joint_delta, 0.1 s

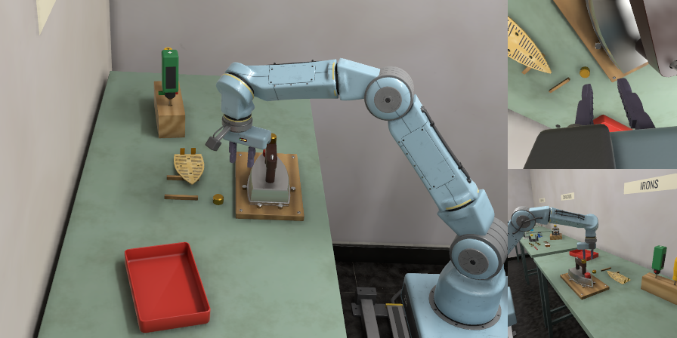R joints 31 35 20 69 -40 92 74, 610 -198 118, -1 -1 -100, -92 39 0, 33. Torso joints 375. Base. Camera 666 1386 1165, -5 -83 -56, -100 2 6

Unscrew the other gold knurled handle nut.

R491469440519541504711500
